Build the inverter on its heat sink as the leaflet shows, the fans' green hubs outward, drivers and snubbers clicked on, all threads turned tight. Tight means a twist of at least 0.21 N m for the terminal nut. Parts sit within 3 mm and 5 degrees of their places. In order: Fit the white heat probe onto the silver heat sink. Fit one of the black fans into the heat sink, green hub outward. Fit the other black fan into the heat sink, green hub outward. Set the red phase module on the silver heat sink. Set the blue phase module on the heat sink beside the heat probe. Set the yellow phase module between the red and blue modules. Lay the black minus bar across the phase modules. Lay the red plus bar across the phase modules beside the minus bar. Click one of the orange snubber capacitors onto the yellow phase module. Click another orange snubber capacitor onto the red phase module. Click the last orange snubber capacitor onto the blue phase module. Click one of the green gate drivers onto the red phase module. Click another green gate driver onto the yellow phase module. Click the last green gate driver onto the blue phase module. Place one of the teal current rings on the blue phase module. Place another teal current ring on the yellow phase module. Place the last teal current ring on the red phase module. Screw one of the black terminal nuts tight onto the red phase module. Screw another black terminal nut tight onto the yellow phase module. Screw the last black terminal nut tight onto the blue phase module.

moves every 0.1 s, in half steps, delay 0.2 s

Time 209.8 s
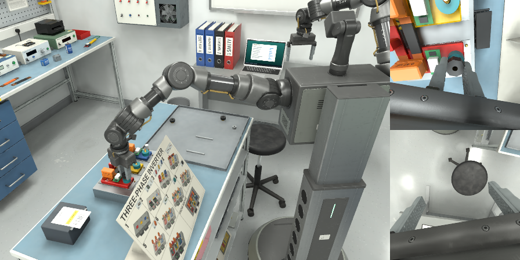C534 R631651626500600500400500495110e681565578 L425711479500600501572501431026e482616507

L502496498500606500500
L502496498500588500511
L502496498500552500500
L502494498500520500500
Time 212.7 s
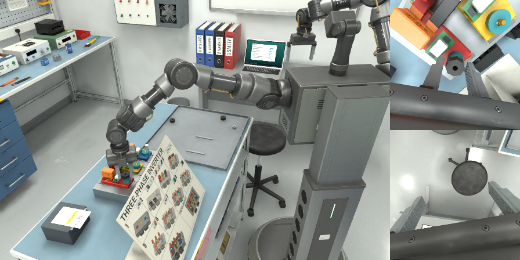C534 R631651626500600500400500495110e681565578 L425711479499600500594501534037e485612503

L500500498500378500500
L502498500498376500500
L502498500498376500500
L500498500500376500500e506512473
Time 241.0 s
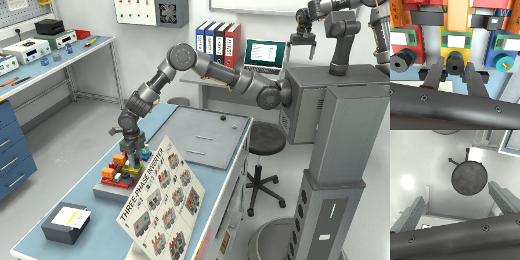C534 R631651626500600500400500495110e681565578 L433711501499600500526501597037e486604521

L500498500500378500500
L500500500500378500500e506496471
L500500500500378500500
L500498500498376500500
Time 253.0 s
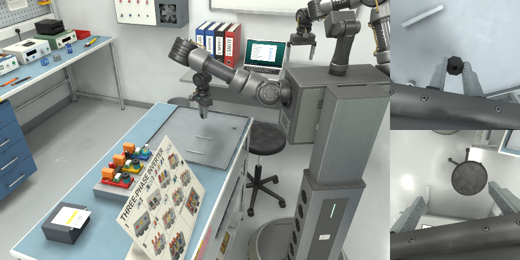C534 R631651626500600500400500495110e681565578 L504714596501600500438501579026e486609552

L404476409498424500500e503478396
L403478407498422502500e510474405
L405478403498420502500
L406482401498420502500
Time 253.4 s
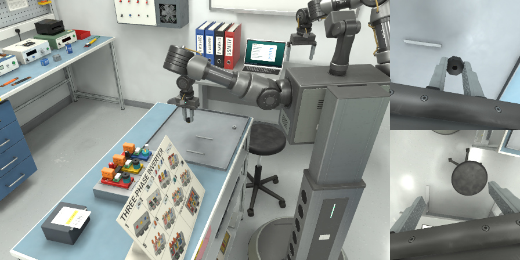C534 R631651626500600500400500495110e681565578 L482709576501600500405501531026e483608523

L410484400498422500500
L412486398498426500500
L414488396500428500500
L418490395500432502500
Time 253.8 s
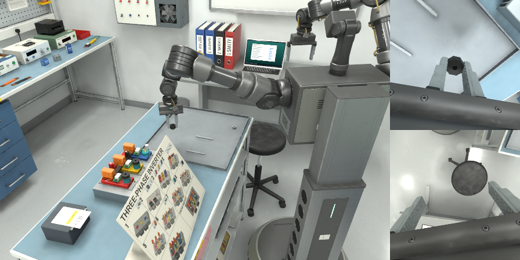C534 R631651626500600500400500495110e681565578 L466706558502600500401502483026e486604511

L422492394498436502500
L426494396498444500500
L433498405498454500500
L448502423498466502500
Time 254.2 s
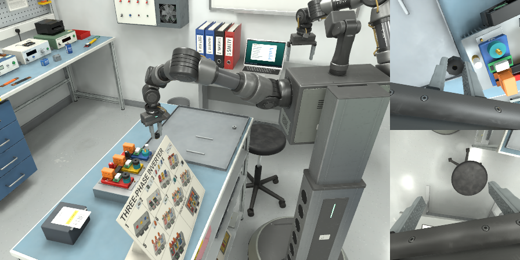C534 R631651626500600500400500495110e681565578 L447704534502600501423502436026e490604499

L464506447500478502500
L481504470500488500500
hold
hold
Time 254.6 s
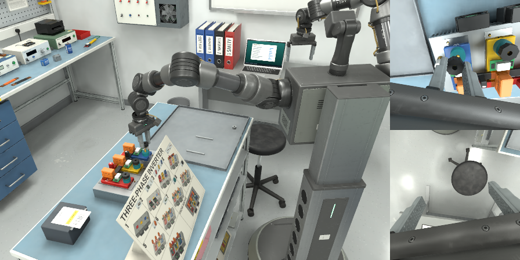C534 R631651626500600500400500495110e681565578 L439705522501600501435501424026e490606496

hold
hold
L502502502
L502506502
L502512502
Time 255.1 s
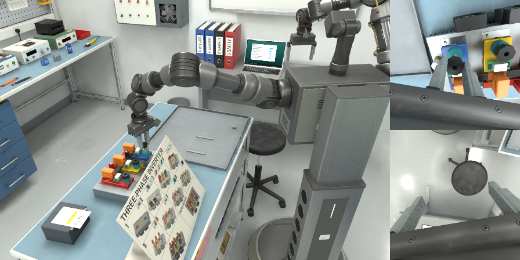C534 R631651626500600500400500495110e681565578 L439705522501600501436501423026e490606496

L502518502
L500522500
L500522500
L500514500
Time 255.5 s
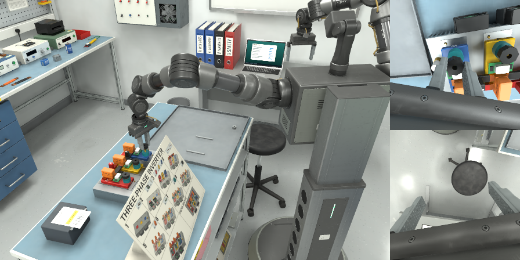C534 R631651626500600500400500495110e681565578 L439707522501600500436501423026e489607496

hold
hold
hold
L502508502500532500500
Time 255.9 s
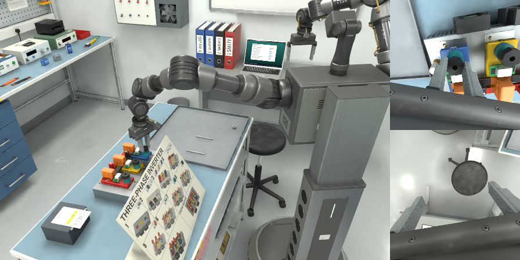C534 R631651626500600500400500495110e681565578 L439709522501600500436501423026e488609496

L502508502500568500500
L502508502500596500500
L502506502500608500500
L502506502500616500500
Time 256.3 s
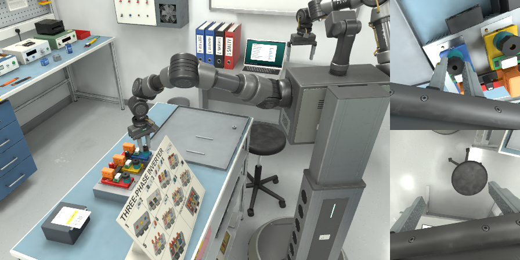C534 R631651626500600500400500495110e681565578 L439709522501600500416501445026e488607497

L502506502500618500500
L502506502500620500500e504476538
L502506502500620500500
L504506501500618500500
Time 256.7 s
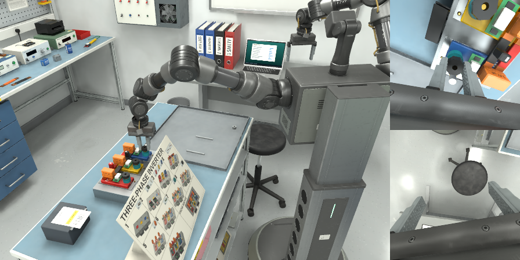C534 R631651626500600500400500495110e681565578 L439709522501600499403501523026e489603503

L504506501500618500500
L504506501500618500500
L504506501500618500500
L504506501500620500500
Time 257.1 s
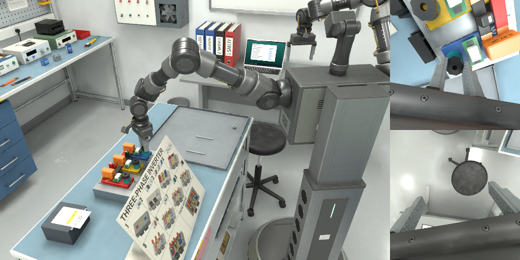C534 R631651626500600500400500495110e681565578 L439710522500600499450501587026e490599510

L504506499500618500500
L504506499500618500500
L504506499498618500500
L504506499498618500500
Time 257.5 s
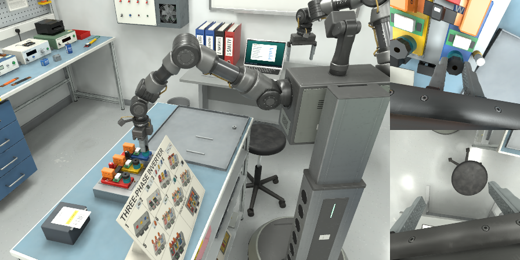C534 R631651626500600500400500495110e681565578 L439710522499600500531501595026e490596517

L504506499500620500500
L504506499498620500500
L504506497498618500500
L504506497498616500500
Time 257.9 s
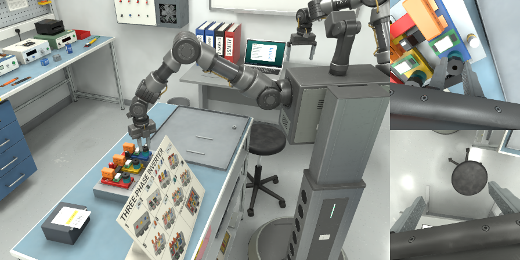C534 R631651626500600500400500495110e681565578 L439710522499600501591501541026e490595524

L502506498498618500500
L502506498498618500500
L502506498498618500500
L502506498500618500500
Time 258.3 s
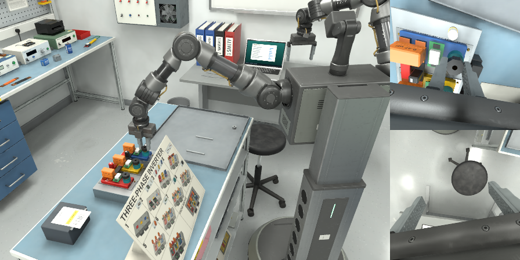C534 R631651626500600500400500495110e681565578 L439710522499600501592501461026e490596531

L502506498500618500500
L502504498498618500500
L500504500500614500500e491530550
L500504500500588500500e490536552
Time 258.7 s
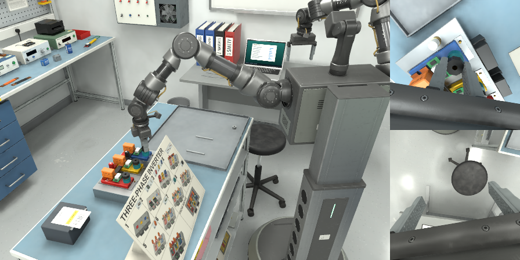C534 R631651626500600500400500495110e681565578 L439710522500600501534501406026e489599537

L500504500500562500500e489548560
L500504500500546502500e486570567
L500504500500538502511e484586569
L500504500500524500500e488566544
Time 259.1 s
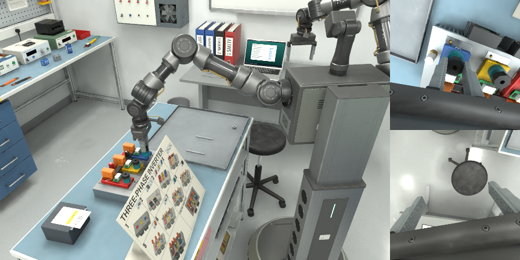C534 R631651626500600500400500495110e681565578 L439710522501600501478501402026e487605547

hold
hold
hold
hold
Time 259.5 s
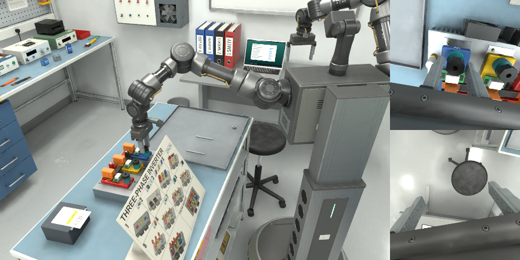C534 R631651626500600500400500495110e681565578 L439710522501600501464501407037e485618556

hold
hold
L500500500500468500500
L502500500500432500500
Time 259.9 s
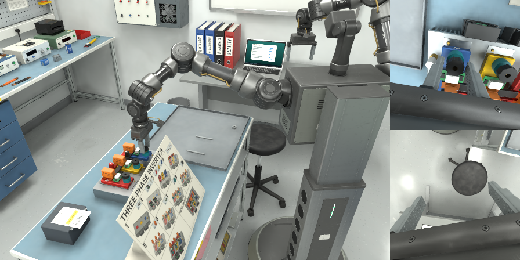C534 R631651626500600500400500495110e681565578 L439710522501600501464501407037e485618556

L502498500500402500500
L500498500500386500500
L500498500500380500500
L500500500500378500500e506476485
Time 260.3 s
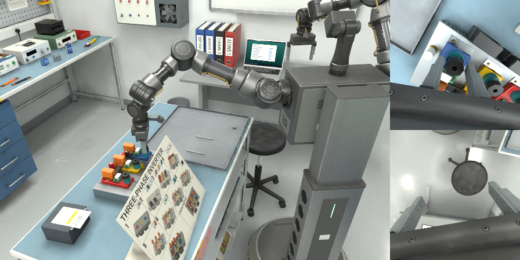C534 R631651626500600500400500495110e681565578 L439710522500600501515501401037e485614555

L500500500500378500500
L500500500500378500500
L502500500500378500500
L500498500500378500500
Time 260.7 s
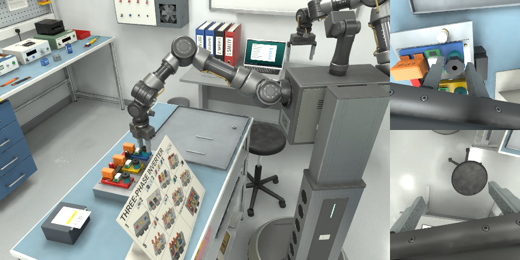C534 R631651626500600500400500495110e681565578 L439710522499600501585501447037e486609551

L500498500500378500500
L500500500500378500500e505480479
L502500500500378500500
L500500500498380500500
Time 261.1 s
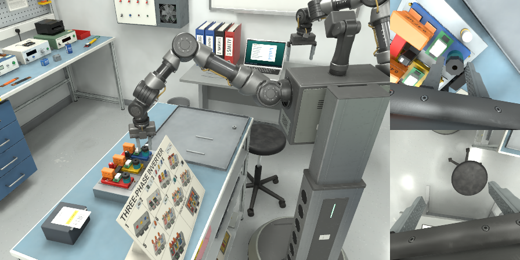C534 R631651626500600500400500495110e681565578 L439710522499600501595501531037e488603545

L500500500500380500500
L502498500500378500500
L502498498500378500500
L502498500500378500500e503490469
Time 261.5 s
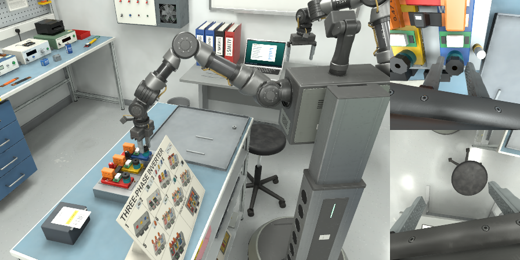C534 R631651626500600500400500495110e681565578 L439710522499600500539501592037e489599539

L500500500500378500500
L500500500500378500500
L500500500500378498500
L502500500500378498500
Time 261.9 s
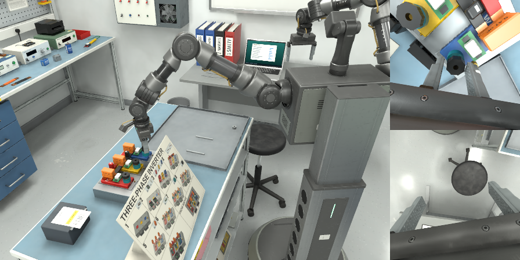C534 R631651626500600500400500495110e681565578 L439710522500600499456500590037e489597532

L500498500498378500500e501500467
L500498500498378500500
L500500500500378500500
L500500502500378500500
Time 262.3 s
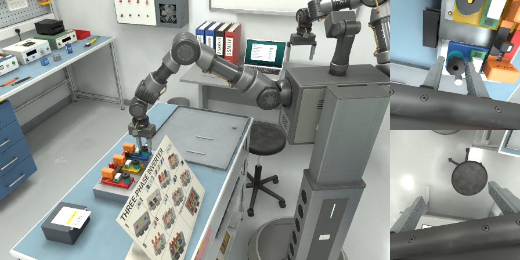C534 R631651626500600500400500495110e681565578 L439710522501600499403501524037e490596524

L500500500500378500500e499506464
L500500500500380500500
L500500500500380500500
L502500502500378500500
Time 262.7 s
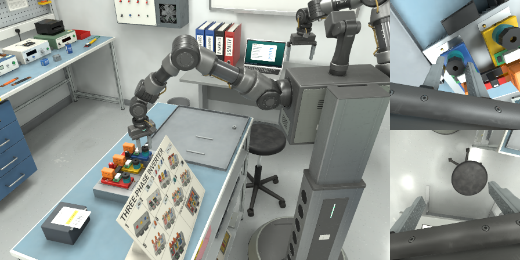C534 R631650626500600500400500495110e681565578 L439710522501600500419501442037e490597515

L502500500500378500500e499514466
L500500500500384500500e497524456
L500500500500412500500e497532450
L500500502500440500500e496544444
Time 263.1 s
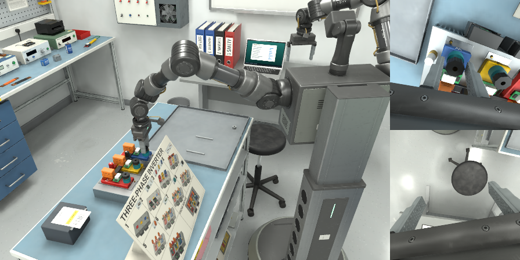C534 R631651626500600500400500495110e681565578 L439710522500600501501501400037e489601505

L500500500500458500500e493562436
L498498500500462500463e488586431
L500500500500472498500e488578449
hold
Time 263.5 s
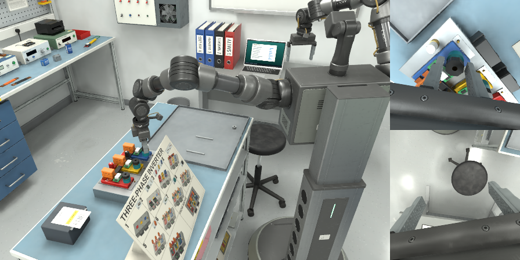C534 R631651626500600500400500495110e681565578 L439710522499600501534502406037e489609495

hold
L502500500498500500500
hold
hold
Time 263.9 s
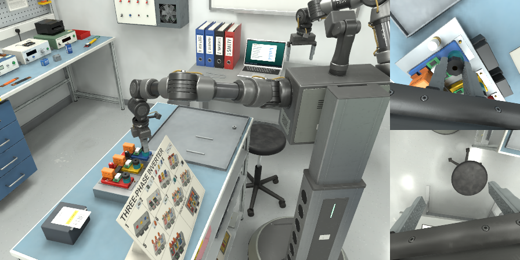C534 R631651626500600500400500495110e681565578 L439710522500600501543501410026e487619489

L502500500500534500500
L502500500500570500500
L502500500500598500500
L502500500500612500500
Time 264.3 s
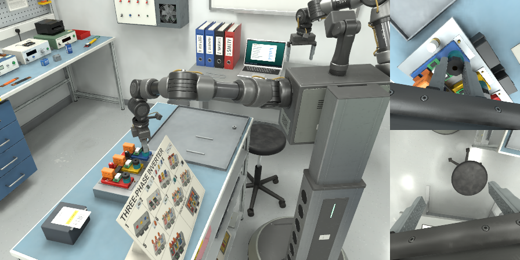C534 R631651626500600500400500495110e681565578 L439710522500600501521501402026e487617490

L502500500500620500500
L502500500500622500500
L502500500500622500500
L502500500500622500500
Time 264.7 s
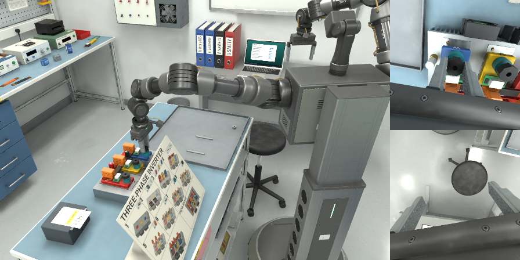C534 R631651626500600500400500495110e681565578 L439710522501600501452501412026e488613493

L502500500500622500500
L502500500500622500500
L502500500500620500500
L502500500500622500500
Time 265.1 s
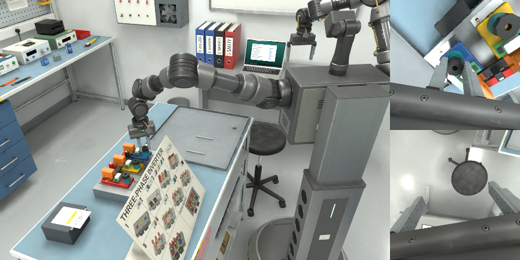C534 R631651626500600500400500495110e681565578 L439710522501600500402501479026e488608498

L502500500500622500500
L502500500500622500500
L502500500500622500500
L504500499500622500500
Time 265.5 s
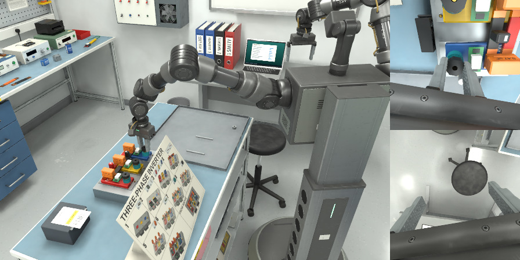C534 R631651626500600500400500495110e681565578 L439710522501600499421501561026e489603504

L504498499500622500500
L504498499500622500500
L504498499500622500500
L502498500500620500500
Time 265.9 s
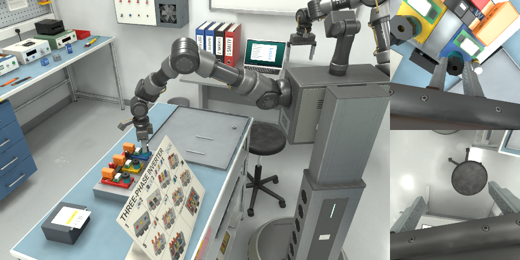C534 R631651626500600500400500495110e681565578 L439710522499600499495501600026e490599511

L502498500500622500500
L502498500500622500500
L502498500500622500500
L502498500500620500500
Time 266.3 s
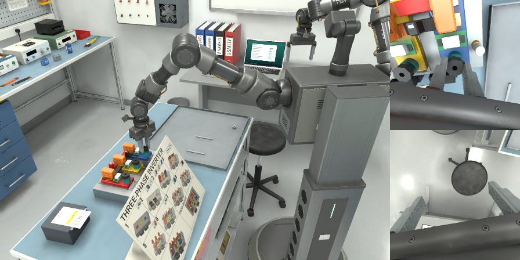C534 R631651626500600500400500495110e681565578 L439711522498600500572501569026e490596517

L502498500500622500500
L502498500500622500500
L502498500500622500500
L502498500500622500500
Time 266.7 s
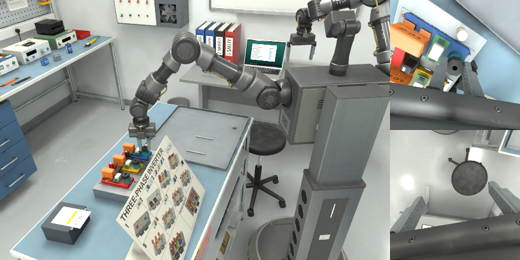C534 R631651626500600500400500495110e681565578 L439711522499600501600501490026e490596525

L502498500500622500500
L502498500500620500500
L502498500500620500500
L502498500500616500500e495522551
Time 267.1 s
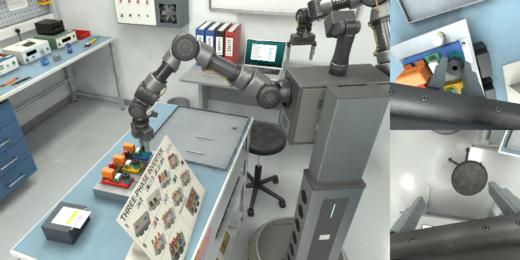C534 R631651626500600500400500495110e681565578 L439711522500600501548501412026e489598534

L502498500500592500500e493532560
L500498500500564500500e490546570
L500498500500546502500e485568579
L502498500500538500511e485582575
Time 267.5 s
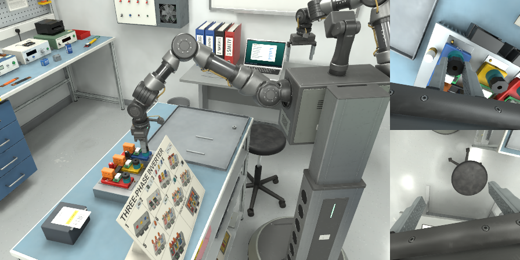C534 R631651626500600500400500495110e681565578 L439711522501600501484501401026e487604545

L502496500500524500500
Le496524517
hold
hold
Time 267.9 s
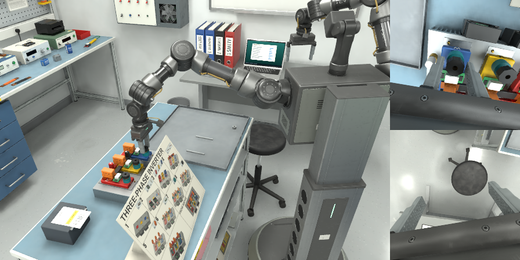C534 R630651626500600500400500495110e681565578 L439710522501600501466501406037e485615555

hold
hold
L500500500500466500500
L500500500500430500500
